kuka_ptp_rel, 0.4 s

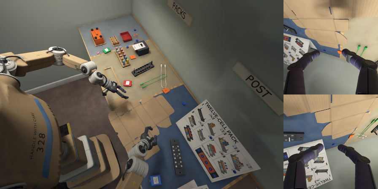R joints 51 31 -65 82 -34 -30 15, 566 -154 1009, 61 35 -71, -9 92 37, 32, tips 0 -25 146, 0 24 147. L joints 49 40 -68 97 -33 -35 21, 516 167 1012, 61 -35 -71, 10 92 -38, 50, tips 0 33 146, 0 -33 147. Torso joints 678. Base. Camera 382 -319 1869, 24 44 -86, 90 -43 3

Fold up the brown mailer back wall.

R: PTP_REL {A1 -4.08, A2 -1.56, A3 6.36, A4 -0.96, A5 -0.92, A6 -1.49, A7 -5.17}
R: GRIP(32.2)
L: PTP_REL {A1 -5.55, A2 -1.83, A3 7.52, A4 -0.91, A5 -1.52, A6 -1.40, A7 -5.11}
L: GRIP(49.8)
SET_torso({t1 -35.8})
